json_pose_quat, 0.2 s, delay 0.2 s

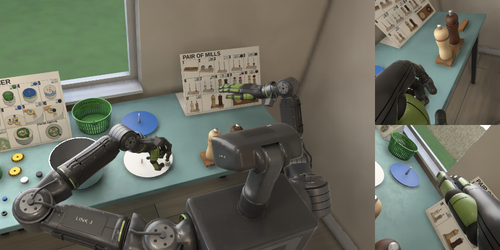R 551 -264 242, 22 18 -96, 75 60 28, 30, tips 55 104 74, 27 143 97, 5 153 102, -18 145 97, -39 121 88. L 371 103 218, -28 -28 -92, -71 70 0, 14, tips 18 -26 107, 17 -68 108, 6 -44 74, -10 -40 66, -22 -39 59. Base. Camera -336 341 1079, 68 -29 -67, -34 -94 6
{"right": {"position": [0.551, -0.264, 0.242], "rotation": [0.060, 0.428, 0.892, 0.130], "gripper": 0.030, "thumb": [0.055, 0.104, 0.074], "index": [0.027, 0.143, 0.097], "middle": [0.005, 0.153, 0.102], "ring": [-0.018, 0.145, 0.097], "little": [-0.039, 0.121, 0.088]}, "left": {"position": [0.371, 0.103, 0.218], "rotation": [0.185, 0.380, -0.903, 0.076], "gripper": 0.014, "thumb": [0.018, -0.026, 0.107], "index": [0.017, -0.068, 0.108], "middle": [0.006, -0.044, 0.074], "ring": [-0.010, -0.040, 0.066], "little": [-0.022, -0.039, 0.059]}, "base": [0.000, 0.000, 0.000]}

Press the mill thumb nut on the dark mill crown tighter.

{"right": {"position": [0.551, -0.265, 0.263], "rotation": [0.035, 0.314, 0.942, 0.117], "little": [-0.040, 0.123, 0.085]}, "left": {"position": [0.371, 0.104, 0.217], "little": [-0.021, -0.039, 0.059]}}
